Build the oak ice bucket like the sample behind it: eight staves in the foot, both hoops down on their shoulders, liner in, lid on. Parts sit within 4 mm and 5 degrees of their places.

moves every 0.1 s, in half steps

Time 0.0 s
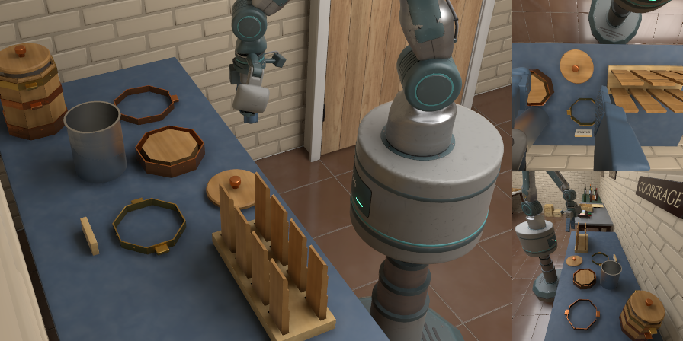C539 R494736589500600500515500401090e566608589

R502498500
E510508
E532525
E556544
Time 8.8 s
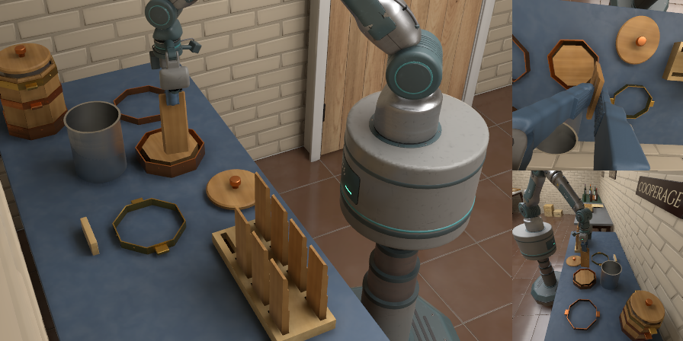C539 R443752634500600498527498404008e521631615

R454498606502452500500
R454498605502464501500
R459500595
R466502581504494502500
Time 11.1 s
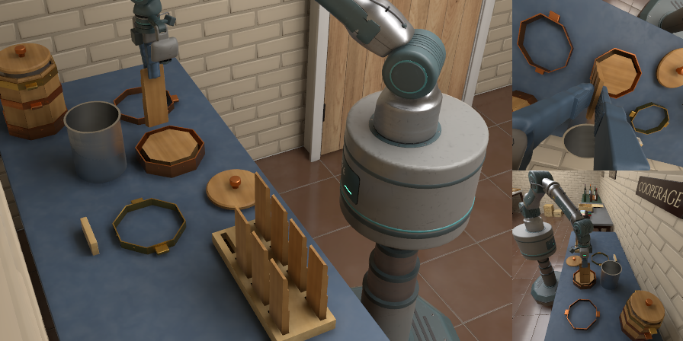C539 R429754666499600499547499412008e510649633

R503502499
R503508499
R503518499
R503524499
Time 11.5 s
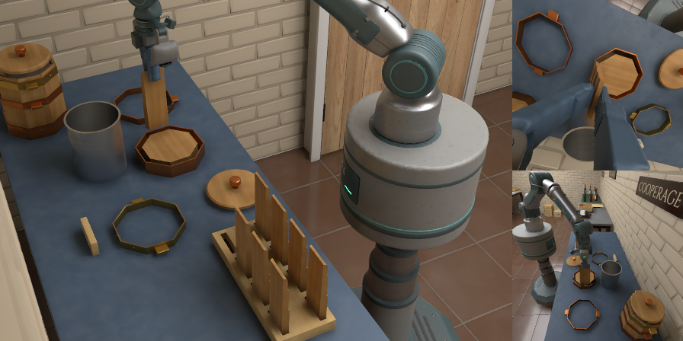C539 R429756666499600499547499412008e510650633

R503520499
R503510499
R501506498
R501508498
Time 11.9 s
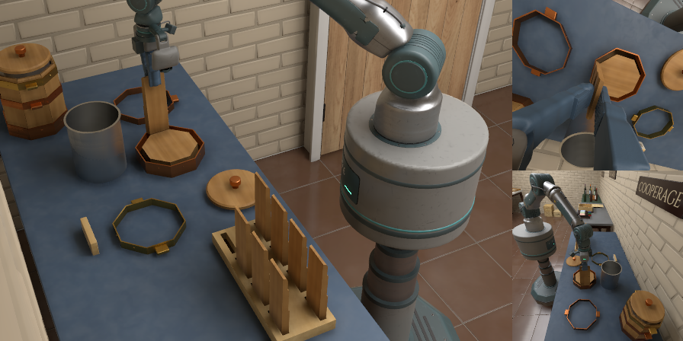C539 R429761667499600499547499412008e509652633

R501518498
R504528497
R504530497
R504522497
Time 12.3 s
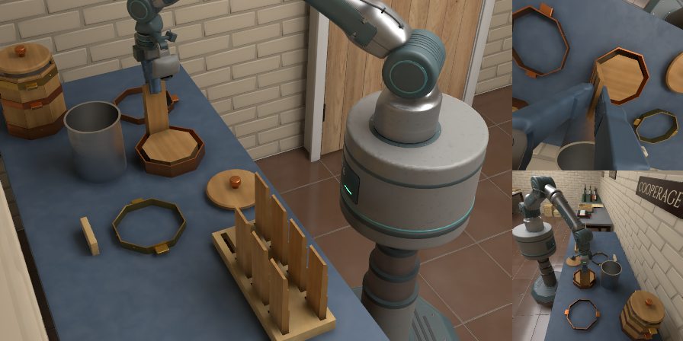C539 R429767666500600499547499412008e507655634

R503508499
R503500499
hold
hold
R504498497500500500519
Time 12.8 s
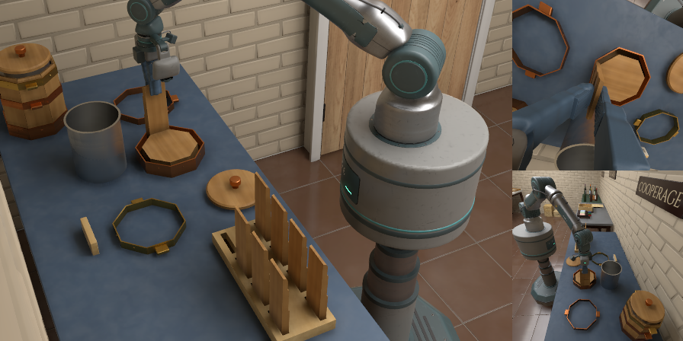C539 R429767667499600498547499412008e507656634

hold
hold
hold
hold
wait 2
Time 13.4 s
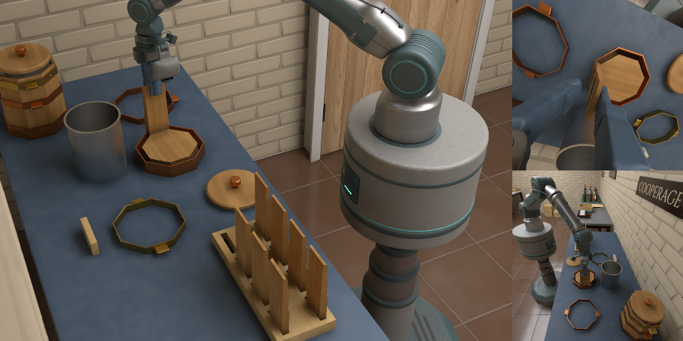C539 R429768666500600498547499412027e507656634

R504476497
R506456494
R509438487
R517434477500502500500
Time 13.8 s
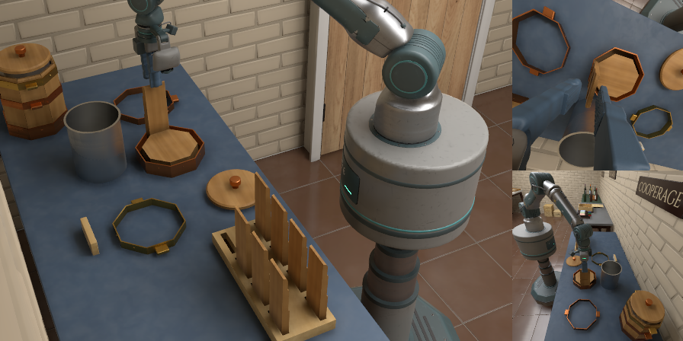C539 R430760665499600498547499412027e509651633

R533446452501512498500
R554466424501524498500
R567484406500538500500
R572494398500550500500
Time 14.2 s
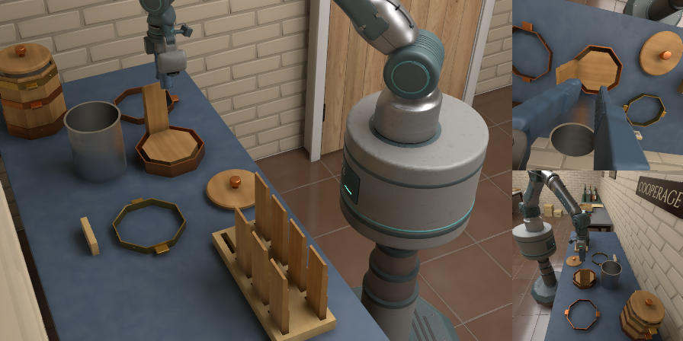C539 R441753649499600499527500404027e517637625

R573498396501556498500
R573498396498556498500
R573498396498556500500
R574498395498556500500
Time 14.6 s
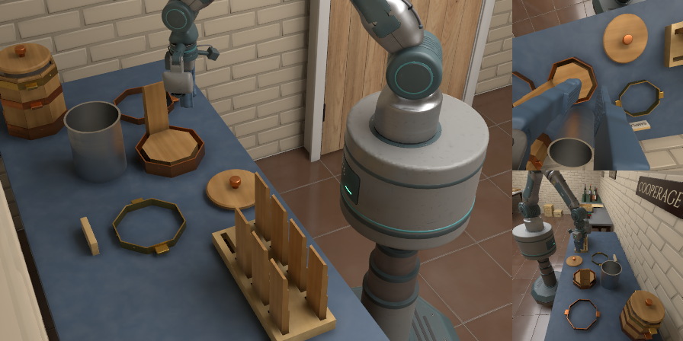C539 R456753627499600500486500401027e527626613

R573498395500556498500
R573500394500556498500
R572500394498556499500
R573498395497556499500
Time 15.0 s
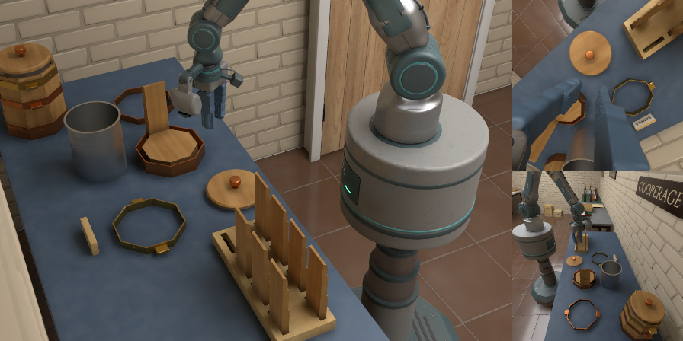C539 R471753604499600500447500415027e536619603

R573498396499558498500
R572498397499556498500
R571498399499554498500
R566500403497552500500
